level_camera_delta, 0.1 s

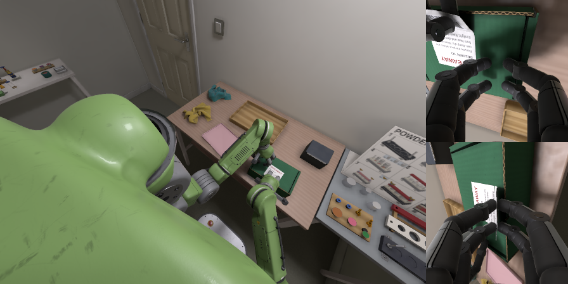R 274 666 233, 47 71 52, -47 70 -53, 0, tips 19 -6 147, 18 7 148, -18 7 147, -18 -8 147. L 263 666 337, 31 95 -2, -75 26 62, 14, tips 18 15 146, 18 -15 147, -18 -15 147, -18 15 146. Base. Camera 762, 0 83 56, 100 0 0

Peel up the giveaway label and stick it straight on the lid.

R501496501500500501500t500513494i500484491m500485492r500514492 L499506500500500500513t500513504i500500500m500500500r500500500 B500500500
